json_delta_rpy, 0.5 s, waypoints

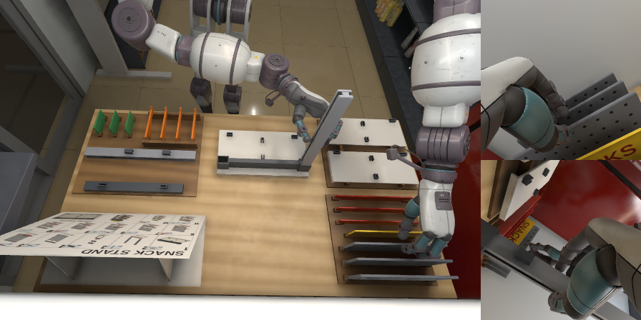R 625 465 1043, 98 20 3, -20 98 -2, 35, tips 21 31 153, 29 86 155, 5 86 155. L 838 729 993, 32 6 -95, -93 -20 -32, 15, tips 22 -40 153, 30 -76 155, 6 -76 154. Base. Camera 1056 322 1639, -46 -7 -89, -23 97 4

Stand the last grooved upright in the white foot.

{"right": {"position": {"x": -58.5, "y": -32.9, "z": -0.9}, "rotation": {"roll": 2.4, "pitch": 3.4, "yaw": -2.8}, "thumb": {"thumb_x": 0.3, "thumb_y": 0.2, "thumb_z": 0.0}, "index": {"index_x": 0.0, "index_y": 0.1, "index_z": 0.0}, "middle": {"middle_x": 0.0, "middle_y": 0.1, "middle_z": 0.0}}, "left": {"position": {"x": -0.1, "y": -0.2, "z": 0.2}, "grip": 0.12, "thumb": {"thumb_x": 0.0, "thumb_y": -0.1, "thumb_z": 0.0}, "index": {"index_x": 0.0, "index_y": 0.1, "index_z": 0.0}, "middle": {"middle_x": 0.0, "middle_y": -0.1, "middle_z": 0.0}}, "base": {"forward": 0.0, "left": -0.2, "turn_left": 0.0}}
